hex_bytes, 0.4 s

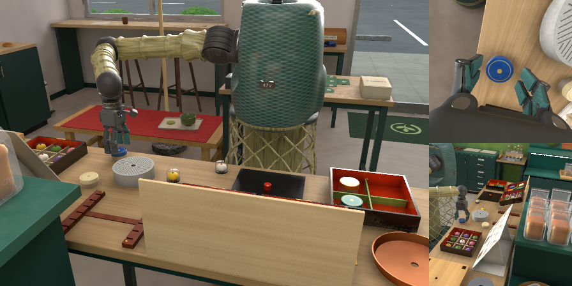R -361 567 1222, 0 100 1, -26 1 -97, 76. Base. Camera 1460, -1 42 91, 100 1 0

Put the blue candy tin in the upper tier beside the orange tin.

8077FC8D8800800800899800800800
